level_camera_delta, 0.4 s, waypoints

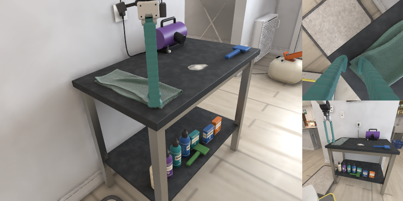R -15 372 647, 0 100 0, -3 0 100, 34. Camera 1202, -4 51 86, 100 7 0

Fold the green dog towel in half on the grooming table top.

R500517500499500500500
